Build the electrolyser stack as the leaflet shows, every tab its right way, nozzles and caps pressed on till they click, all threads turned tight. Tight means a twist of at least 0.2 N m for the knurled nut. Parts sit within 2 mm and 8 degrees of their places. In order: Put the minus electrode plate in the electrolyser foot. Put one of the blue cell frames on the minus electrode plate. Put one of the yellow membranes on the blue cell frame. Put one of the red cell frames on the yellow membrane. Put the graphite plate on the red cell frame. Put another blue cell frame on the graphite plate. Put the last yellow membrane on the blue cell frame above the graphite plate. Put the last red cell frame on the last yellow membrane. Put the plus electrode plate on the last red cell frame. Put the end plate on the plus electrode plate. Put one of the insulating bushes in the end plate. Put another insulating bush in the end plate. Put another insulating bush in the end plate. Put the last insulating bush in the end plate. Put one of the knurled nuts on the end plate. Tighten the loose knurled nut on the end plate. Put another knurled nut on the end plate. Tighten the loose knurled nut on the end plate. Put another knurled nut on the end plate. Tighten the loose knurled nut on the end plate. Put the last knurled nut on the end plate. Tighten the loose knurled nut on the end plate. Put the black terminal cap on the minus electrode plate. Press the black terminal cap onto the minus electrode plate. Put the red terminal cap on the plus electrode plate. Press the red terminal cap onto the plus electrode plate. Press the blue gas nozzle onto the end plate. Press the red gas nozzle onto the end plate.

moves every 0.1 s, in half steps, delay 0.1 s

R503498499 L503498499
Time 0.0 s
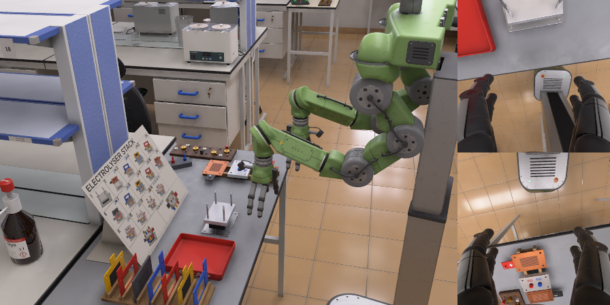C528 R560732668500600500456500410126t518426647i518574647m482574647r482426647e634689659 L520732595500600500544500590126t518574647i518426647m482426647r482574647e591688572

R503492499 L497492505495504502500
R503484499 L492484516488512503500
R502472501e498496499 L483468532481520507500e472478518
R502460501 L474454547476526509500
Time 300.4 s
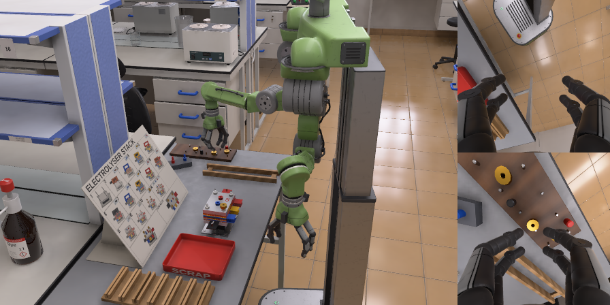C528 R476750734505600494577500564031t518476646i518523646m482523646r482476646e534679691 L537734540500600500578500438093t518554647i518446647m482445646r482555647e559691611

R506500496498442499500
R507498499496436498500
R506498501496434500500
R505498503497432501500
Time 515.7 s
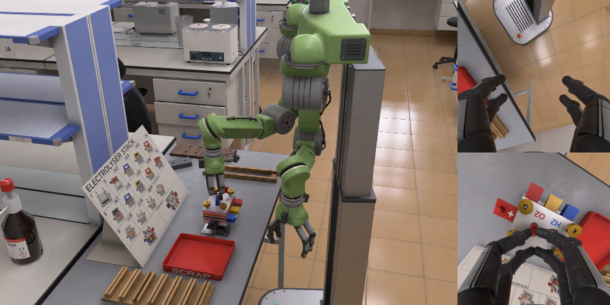C528 R479734616500600500520500402003t518491646i518510646m482506645r482495646e539687662 L537734540500600500578500438093t518554647i518446647m482445646r482555647e559685613

hold
Rt500508497i500488495m500489495r500511495
Rt500501499i500498499m500498499r500502499
Rt500499500i500501500m500501500r500499500
Rt500499500i500501500m500502500r500498500
Rt500498500i500502500m500502500r500498500
Rt500498500i500502500m500502500r500498500
Rt500495500i500504500m500506500r500492500
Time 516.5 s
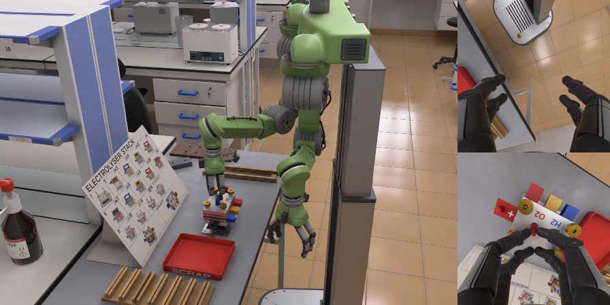C528 R479734616500600500520500402008t518489646i518513647m482509646r482493646e538687662 L537734540500600500578500438093t518554647i518446647m482445646r482555647e559685613

Rt500497500
R502500501t500497500i500502500m500505500
Rm500503501r500496501
R502496501
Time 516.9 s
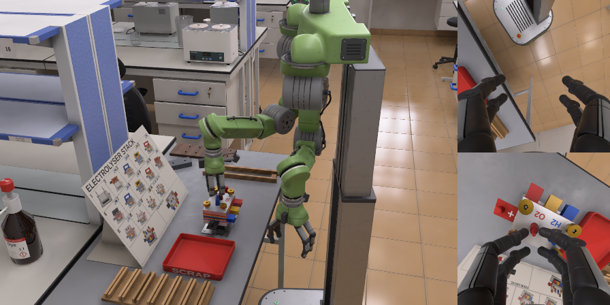C528 R479734616500600501520501402015t518485646i518516647m482514646r482486646e538687662 L537734540500600500578500438093t518554647i518446647m482445646r482555647e559685613

R502488501
R502472501
R502452501
R502432501
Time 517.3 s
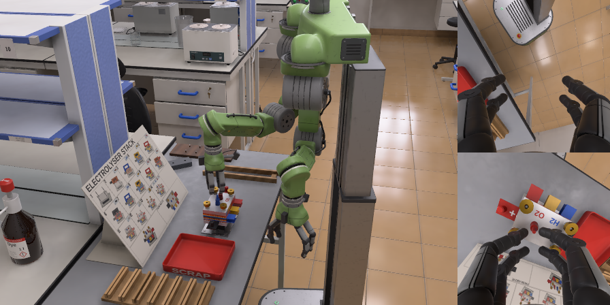C528 R479730616500600500520500402016t518484646i518516647m482516647r482484647e538685662 L537734540500600500578500438093t518554647i518446647m482445646r482555647e559685613

R502416501
R500416500
R502436501
R502458501
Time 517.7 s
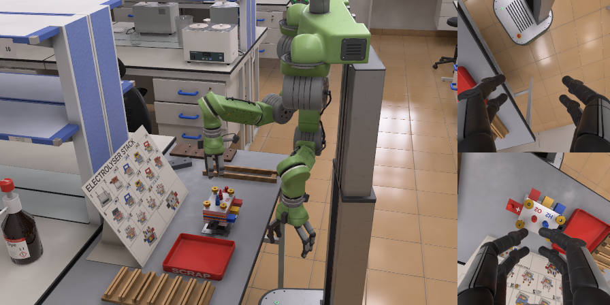C528 R479713616499600500520500402016t518484646i518516647m482516647r482484647e537676661 L537734540500600500578500438093t518554647i518446647m482445646r482555647e559685613

R502480501
hold
hold
hold
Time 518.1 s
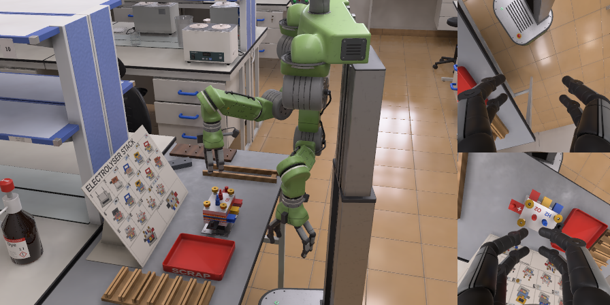C528 R479710616500600501520501402016t518484646i518516647m482516647r482484647e537672660 L537734540500600500578500438093t518554647i518446647m482445646r482555647e559685613

hold
hold
hold
hold
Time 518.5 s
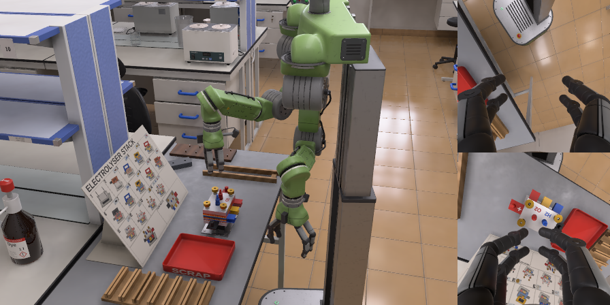C528 R479710616500600501520501402016t518484646i518516647m482516647r482484647e537672660 L537734540500600500578500438093t518554647i518446647m482445646r482555647e559685613

hold
hold
hold
hold
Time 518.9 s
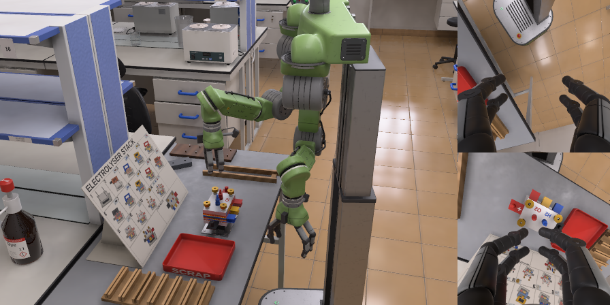C528 R479710616500600501520501402016t518484646i518516647m482516647r482484647e537672660 L537734540500600500578500438093t518554647i518446647m482445646r482555647e559685613

done
